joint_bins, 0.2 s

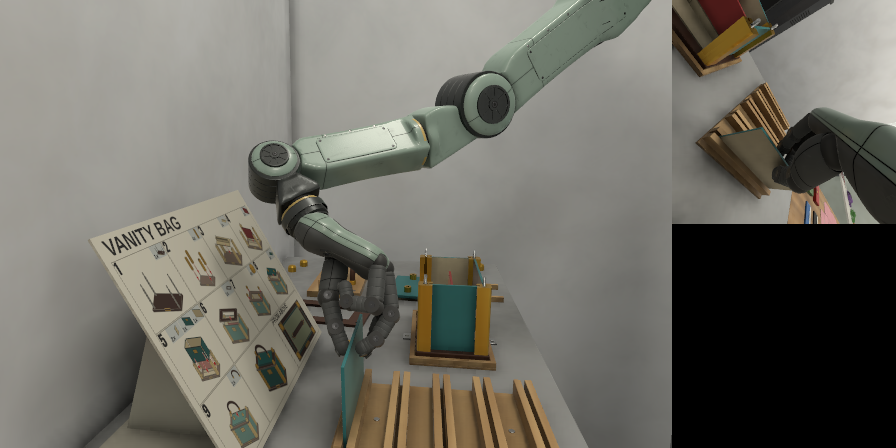R joints -47 47 33 44 -102 -156, 377 536 110, -17 47 -87, -97 -25 5, 8, tips 20 42 149, 31 69 150, 8 69 150, -13 49 80. Torso joints 758. Base. Camera 122 1089 373, 44 -88 -18, -89 -45 -1

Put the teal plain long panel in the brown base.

128 128 128 128 128 128 0 128 130 128 128 125 128 128 126 128 128 128 128 128 128 128 128
